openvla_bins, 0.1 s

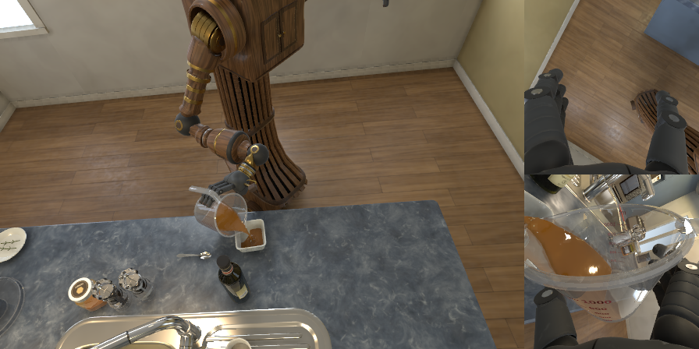R -144 118 1055, -56 80 -21, -53 -54 -65, 116, tips 0 -73 145, 23 64 146, 0 61 147, -23 59 148. L 507 -654 1149, 36 79 50, -86 48 -14, 126, tips 0 76 145, 23 -74 147, 0 -74 147, -23 -74 147. Camera 1022, -10 -59 -80

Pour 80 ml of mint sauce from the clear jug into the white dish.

129 128 127 130 127 128 206 128 128 128 128 128 128 128 128 128 128 128 128 128 128 128 128 128 128 255 128 128 128 128 128 128 128 128 128 128 128 128
